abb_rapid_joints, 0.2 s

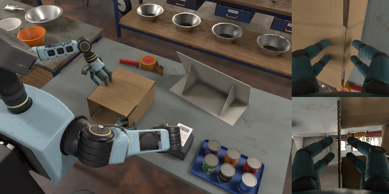R joints 58 35 -124 119 -24 -94 35, 413 -120 869, 91 -3 -42, 7 99 8, 26, tips 19 -22 131, 19 21 131, -19 20 131, -19 -21 131. L joints 69 35 -75 78 92 -75 -55, 541 100 957, -2 -40 -92, 5 92 -40, 43, tips 19 30 131, 19 -30 131, -19 -30 131, -19 30 131. Torso joints 763. Base. Camera -186 -530 1839, 60 32 -73, 46 -89 -1
T_ROB_R: MoveAbsJ [58.3,35.0,-123.7,119.1,-23.6,-93.7,34.8], vmax, fine, tool0;
T_ROB_R: g_MoveTo 26.1;
T_ROB_R: Set_thumb [18.6,-21.6,130.6];
T_ROB_R: Set_index [18.6,20.7,130.8];
T_ROB_R: Set_middle [-18.6,20.1,131.0];
T_ROB_R: Set_ring [-18.6,-20.6,130.9];
T_ROB_L: MoveAbsJ [69.4,34.5,-75.1,78.1,91.8,-75.0,-54.6], vmax, fine, tool0;
T_ROB_L: g_MoveTo 43.5;
T_ROB_L: Set_thumb [18.6,29.7,131.0];
T_ROB_L: Set_index [18.6,-29.9,131.1];
T_ROB_L: Set_middle [-18.6,-30.1,131.4];
T_ROB_L: Set_ring [-18.6,29.9,131.0];
Set_torso [762.6];
Set_base [0.0,0.0,0.0];

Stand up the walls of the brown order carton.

T_ROB_R: MoveAbsJ [59.1,35.5,-123.0,118.3,-22.9,-91.8,34.6], vmax, fine, tool0;
T_ROB_R: g_MoveTo 9.0;
T_ROB_R: Set_thumb [18.6,-18.7,129.6];
T_ROB_R: Set_index [18.6,14.7,128.7];
T_ROB_R: Set_middle [-18.6,14.1,129.0];
T_ROB_R: Set_ring [-18.6,-14.6,128.9];
T_ROB_L: MoveAbsJ [69.4,34.5,-75.2,78.1,91.8,-75.0,-54.5], vmax, fine, tool0;
T_ROB_L: g_MoveTo 44.2;
T_ROB_L: Set_thumb [18.5,29.2,131.0];
T_ROB_L: Set_index [18.6,-30.6,131.6];
T_ROB_L: Set_middle [-18.6,-29.8,131.5];
T_ROB_L: Set_ring [-18.6,30.2,131.0];
Set_base [-0.1,-0.1,0.0];
